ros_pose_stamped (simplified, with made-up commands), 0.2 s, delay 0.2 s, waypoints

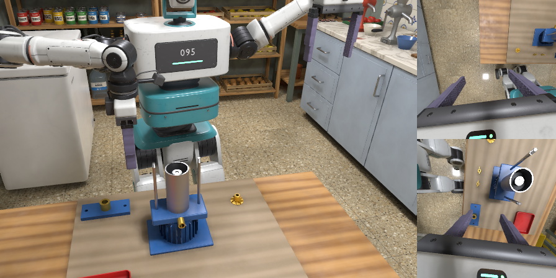R 393 -238 243, 0 0 -100, 99 -14 0, 80. L 380 347 448, 0 0 -100, 0 -100 0, 128. Base. Camera 1165 -334 732, -80 32 -50, 36 93 2
right_pose: {position: {x: 0.3928, y: -0.2381, z: 0.2428}, orientation: {x: 0.756, y: 0.655, z: -0.001, w: 0.000}}
right_gripper: {position: 0.0805}
left_pose: {position: {x: 0.3796, y: 0.3466, z: 0.4477}, orientation: {x: -1.000, y: 0.000, z: 0.000, w: 0.000}}
left_gripper: {position: 0.1280}
base: {forward: 0.0000, left: 0.0000, turn_left: 0.000}

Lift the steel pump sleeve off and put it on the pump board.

right_pose: {position: {x: 0.4333, y: -0.1895, z: 0.3128}, orientation: {x: 0.756, y: 0.655, z: 0.000, w: 0.003}}
left_pose: {position: {x: 0.3804, y: 0.3460, z: 0.4482}, orientation: {x: -1.000, y: 0.000, z: 0.001, w: -0.001}}
